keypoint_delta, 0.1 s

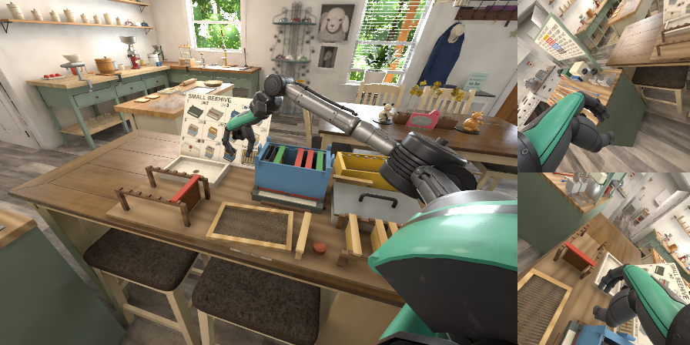R -50 294 548, 2 100 6, -96 0 29, 32, tips 15 23 124, 24 71 125, 6 71 125, -10 40 66, -22 39 60. L -523 147 -34, 0 100 0, 59 0 -81, 25, tips 15 -26 125, 24 -67 126, 7 -67 126, -10 -40 66, -21 -39 59. Base. Head -36 32. Camera 1419, 1 56 83, 100 -2 0

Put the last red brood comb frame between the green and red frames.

R456519491504501497495501499t500500500i500500500m500500500r500500500l500500500 L500500500502500497497500504t500500500i500500500m500500500r500500499l501500500 B500500500
